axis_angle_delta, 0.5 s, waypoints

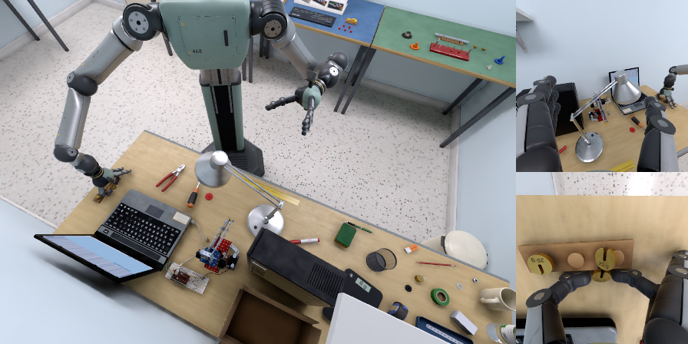R 446 -551 1, 0 0 -100, -91 42 0, 27, tips 0 -24 129, 23 100 131, 0 21 130, -23 103 129. L 482 245 494, 67 -73 -7, -74 -66 -13, 126, tips 0 76 145, 23 -74 147, 0 -74 147, -23 -74 147. Base. Camera 997 87 1073, -48 7 -88, 9 100 3

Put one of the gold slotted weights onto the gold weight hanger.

right position: 0.0 -0.1 -0.1; gripper: 0.8; thumb: 0.0 0.3 -0.2; index: 0.0 -0.3 0.2; middle: 0.0 -0.7 -0.2; ring: 0.0 -0.5 0.5
left rotation: -0.44 -0.90 0.02 0.1
base: 0.0 0.0 0.0
